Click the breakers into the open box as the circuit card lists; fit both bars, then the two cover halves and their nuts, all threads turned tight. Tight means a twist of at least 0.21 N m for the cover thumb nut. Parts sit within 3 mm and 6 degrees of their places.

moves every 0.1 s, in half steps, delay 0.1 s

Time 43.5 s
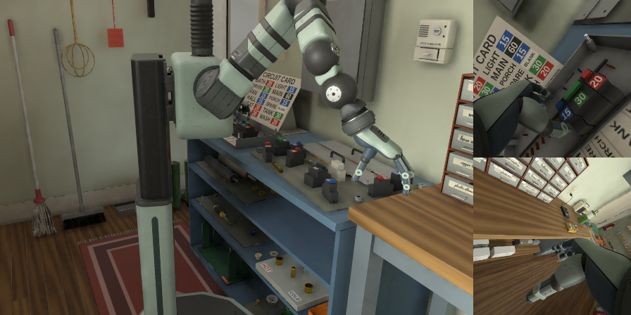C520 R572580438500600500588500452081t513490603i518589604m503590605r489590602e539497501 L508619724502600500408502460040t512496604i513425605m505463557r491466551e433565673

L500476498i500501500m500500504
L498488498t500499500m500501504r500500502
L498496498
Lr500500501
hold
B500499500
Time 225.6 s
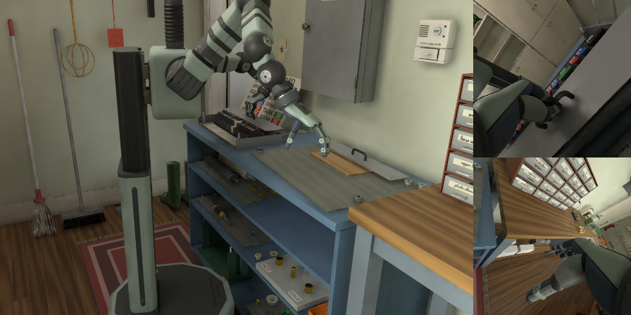C520 R544581492500600500588500452081t513490603i518589604m503590605r489590602e511496555 L518620744492600498591508540000t513461603i518458605m505463602r490463601e504555702

L494502496
L494502496
L492502495
L492502495
L492502497
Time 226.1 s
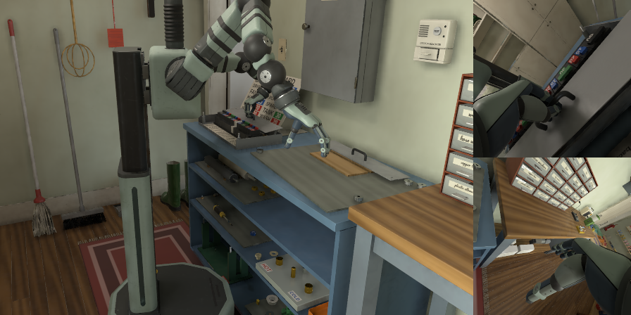C520 R544581492500600500588500452081t513490603i518589604m503590605r489590602e511496555 L517621744492600498591508540000t513461603i518458605m505463602r490463601e504554702

hold
L496500498
L500500498
L502502500
L502502502
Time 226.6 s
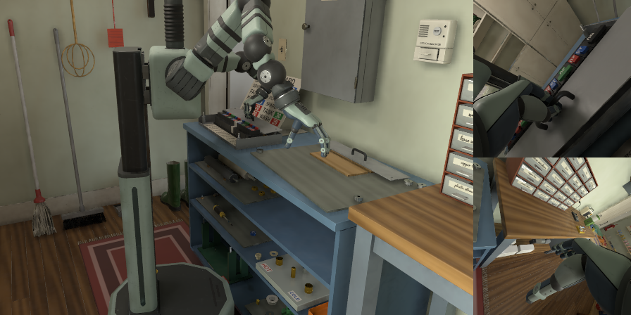C520 R544581492500600500588500452081t513490603i518589604m503590605r489590602e511496555 L517622744492600498591508540000t513461603i518458605m505463602r490463601e504554702

L502500502
L500500500
L498502498
L496502496
hold
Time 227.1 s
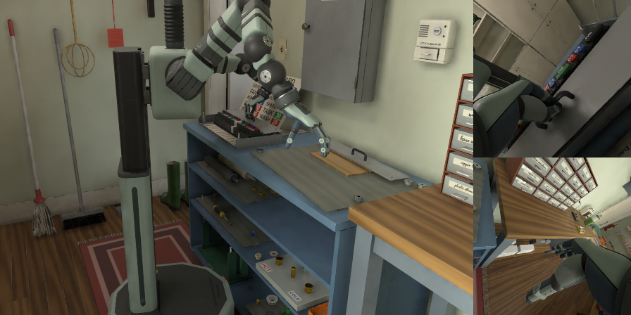C520 R544581492500600500588500452081t513490603i518589604m503590605r489590602e511496555 L518623744492600498591508540000t513461603i518458605m505463602r490463601e504556702

hold
hold
L498502498
L498506498
L496510498
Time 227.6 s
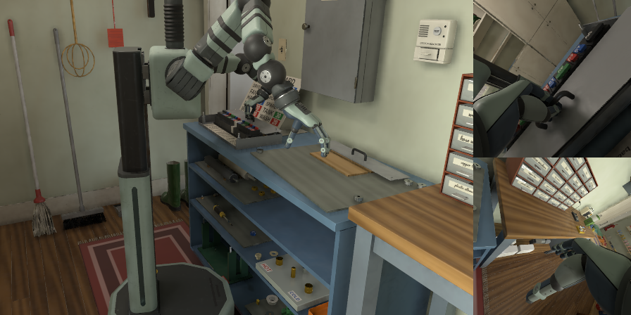C520 R544581492500600500588500452081t513490603i518589604m503590605r489590602e511496555 L518623744492600498591508540000t513461603i518458605m505463602r490463601e504556702

L498510500
L498508500
L496508498
L496506498
L498504498
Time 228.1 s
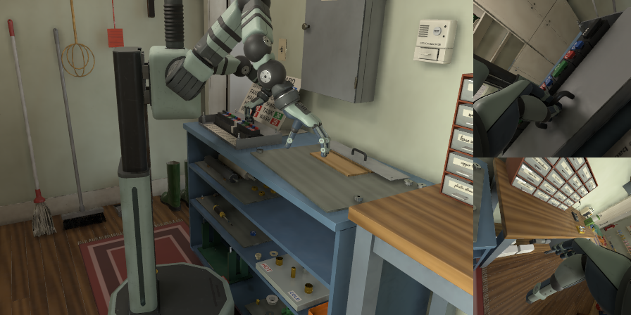C520 R544581492500600500588500452081t513490603i518589604m503590605r489590602e511496555 L518626744492600498591508540000t513461603i518458605m505463602r490463601e503558703

hold
hold
Lt503480490i497522487m499505497
L498500498t501494497i499507497m500501499r500501500
Lt500501500i500499500m500499500r500499500
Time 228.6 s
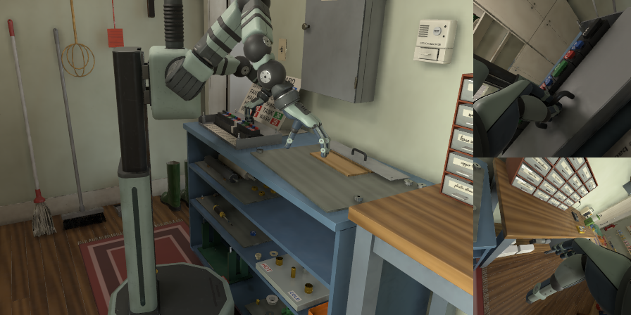C520 R544581492500600500588500452081t513490603i518589604m503590605r489590602e511496555 L518626744492600498591508540000t514462603i518458605m505464602r490463601e503559703

hold
Lt499500500m500498500r500499500
Lt499501500i500500499r500499500
Lt499503500i500498499m501496500r500496500
Lt499508501i500493500m501490502r500493500
Lt499513501i499491500m500486502r499486501
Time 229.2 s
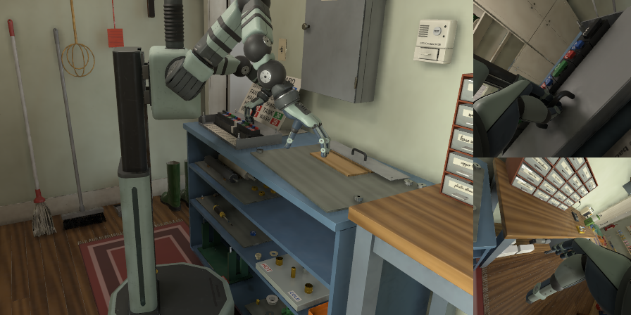C520 R544581492500600500588500452081t513490603i518589604m503590605r489590602e511496555 L518626744492600498591508540000t514463603i519454605m505461602r489460601e503558703

Lt498516501i499489500m500485502r500485501
Lt499514501m499488502
Lt499512501m498492501r501491500
Lt499510501
Lt499509500r500497500
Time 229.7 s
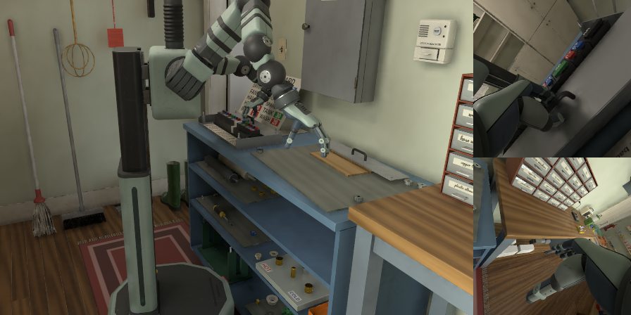C520 R544581492500600500588500452081t513490603i518589604m503590605r489590602e511496555 L518625744492600498591508540024t513479604i518442605m504443605r490443602e503558703

Lt499508500
hold
Lt500504501
hold
Lt500504501i500498500m500498500r500498500
L498496500
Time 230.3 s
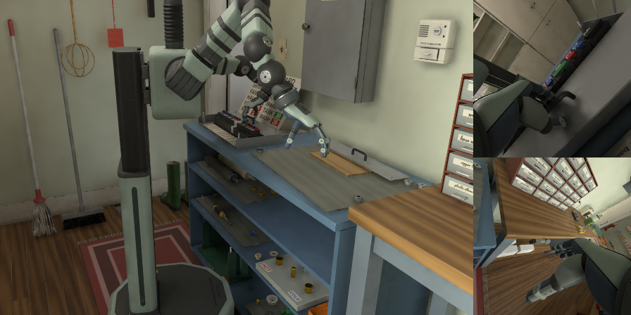C520 R544581492500600500588500452081t513490603i518589604m503590605r489590602e511496555 L518625744492600498591508540030t512484604i518441605m503441605r489441602e503558703

L498486500
L496472498t500499500
L496462498t500496500
L494460494500510500500t500495500
L491466491500522500500
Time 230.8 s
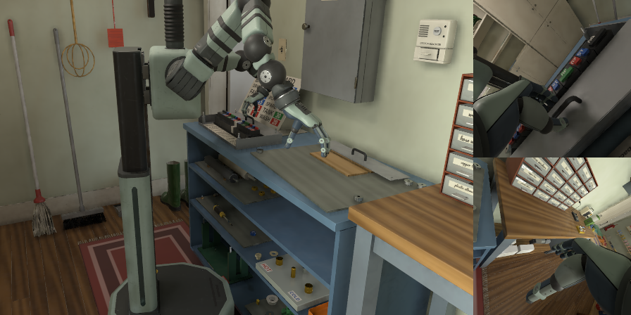C520 R544581492500600500588500452081t513490603i518589604m503590605r489590602e511496555 L517618744492600498592508539033t512485605i518440605m503440605r489439602e504553702

L487476485498538500500
L481484481500554502500
L476492480500562502500
L476498480500566500500
L476502480500568500500
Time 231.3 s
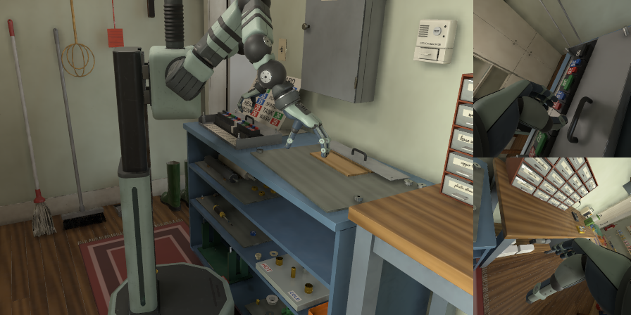C520 R544581492500600500588500452081t513490603i518589604m503590605r489590602e511496555 L513613740491600502599509495030t512482605i518440605m503440605r489439602e505534696

L479504482502566500500
L481506481502566500500
L482506481500562500500e486448473
L487506485500552500500e488460475
L487504487500542498500
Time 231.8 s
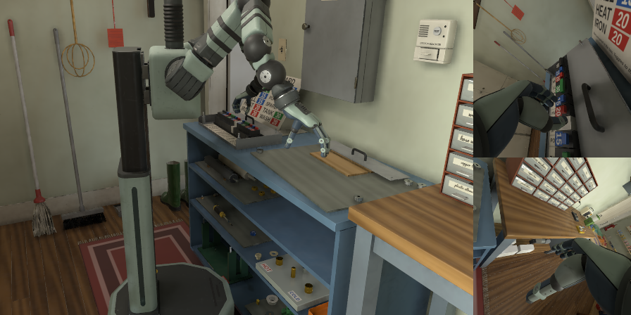C520 R544581492500600500588500452081t513490603i518589604m503590605r489590602e511496555 L508614735494600508576509435030t512482605i518440605m503440605r489439602e499515692

L489504491500530498500
L494502494500520500500
L496502496500512500500
hold
hold
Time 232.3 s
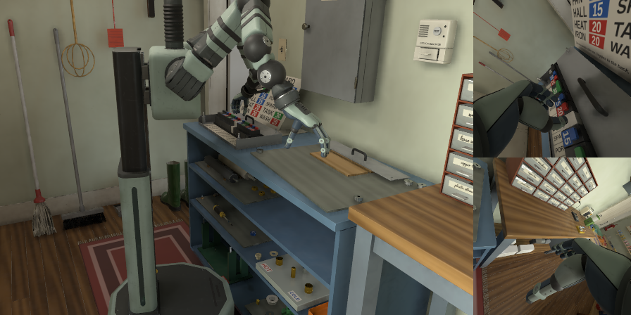C520 R544581492500600500588500452081t513490603i518589604m503590605r489590602e511496555 L506614734496600509563509423030t512482605i518440605m503440605r489439602e498512690

hold
hold
hold
L498502504
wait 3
B501497497
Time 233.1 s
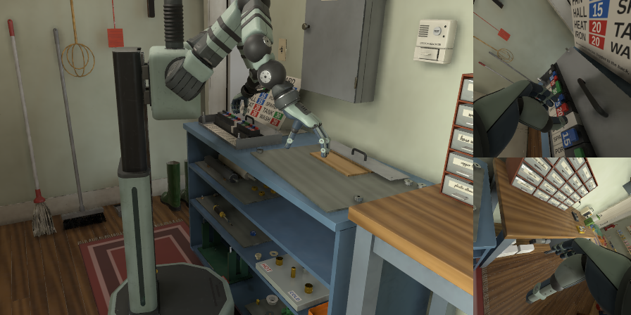C520 R544581492500600500588500452081t513490603i518589604m503590605r489590602e511496555 L506614734496600509563509423030t512482605i518440605m503440605r489439602e498512691

B505488486
B510474470
B515461455
B517452445
B518448441
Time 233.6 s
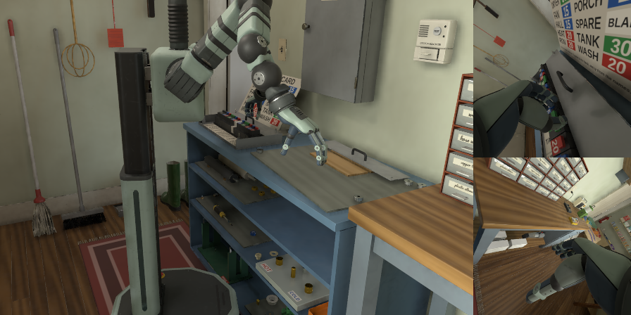C520 R538580470500600499582500443081t513490603i518589604m503590605r489590602e512497539 L526615715497600508555509417030t512482605i518440605m503440605r489439602e510513675

L494500498 B518450443
B516457451
B512468463
B507482479
hold
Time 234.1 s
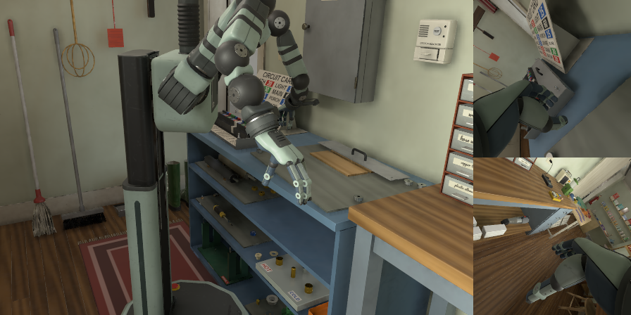C520 R523581430500600500571500429081t513490603i518589604m503590605r489590602e509496503 L556614673499600510539509408030t512482605i518440605m503440605r489439602e534512637

hold
hold
hold
hold
hold
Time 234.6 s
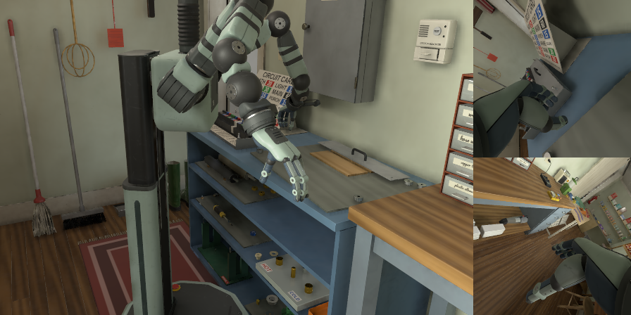C520 R522580431500600500570500429081t513490603i518589604m503590605r489590602e509496501 L556614674499600509539509408030t512482605i518440605m503440605r489439602e535513634

hold
hold
hold
hold
L515502491500510500500
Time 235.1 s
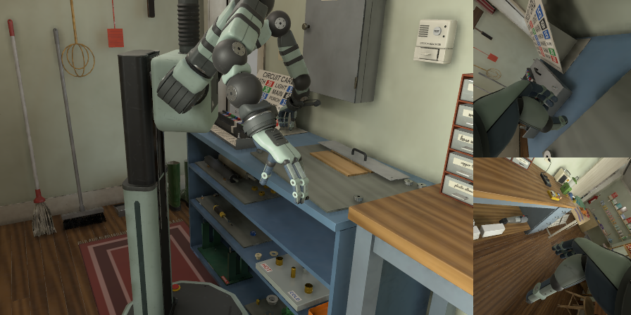C520 R522581431500600500570500429081t513490603i518589604m503590605r489590602e509496500 L556614673499600509539509408030t512482605i518440605m503440605r489439602e536513634

L534504479498524500500
L557506465498540500500
L575508456496552500500
L590510449496562500500
L598510446496568500500
